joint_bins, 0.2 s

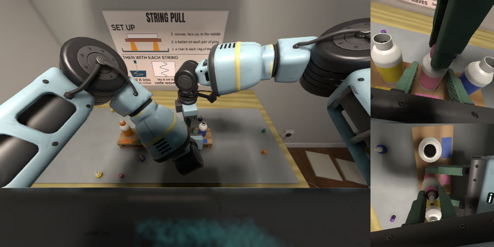R joints 119 9 -113 88 108 -70 152, 467 -8 1008, -1 1 -100, -98 -18 1, 23. L joints 117 -10 -137 112 -147 86 -35, 464 -10 953, 89 1 -46, 0 -100 -1, 51. Torso joints 491. Base. Head 0 50. Camera 125 0 1409, 64 0 -77, 0 -100 0

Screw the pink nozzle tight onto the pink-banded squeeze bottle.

128 128 128 128 128 128 128 82 128 128 128 128 128 128 128 117 128 128 128 128 128 128
